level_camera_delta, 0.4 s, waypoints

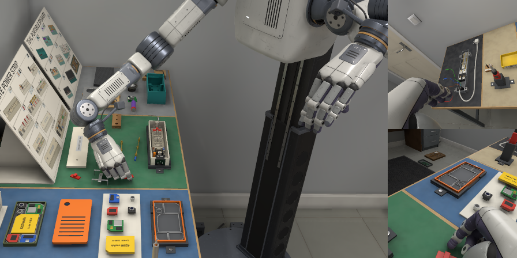R -120 831 1161, 41 89 19, 43 0 -91, 12, tips 15 28 124, 15 66 126, 7 43 74, -10 40 66, -21 39 59. L 284 380 772, 0 100 0, 78 0 62, 96, tips 15 12 123, 21 -106 124, 4 -106 125, -13 -107 122, -28 -104 102. Base. Camera 846, 5 49 87, 100 -10 0

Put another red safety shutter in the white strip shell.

R500500500500500500489t500507500i501490500m500500500r500500500l500500500 L500500500 B500500500
